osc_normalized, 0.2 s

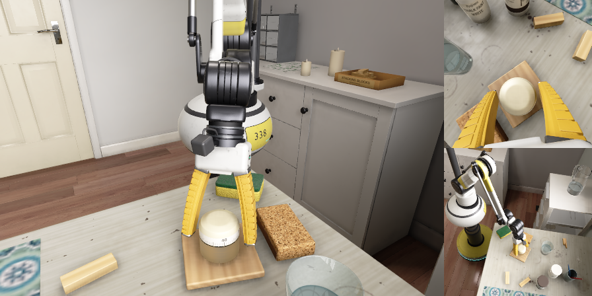R 389 -465 46, 16 -29 -95, -88 -47 0, 87. Camera 657 -753 394, -61 68 -42, 75 66 -2

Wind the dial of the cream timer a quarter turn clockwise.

[-0.001, 0.000, 0.006, -0.001, -0.001, 0.014, -0.56]
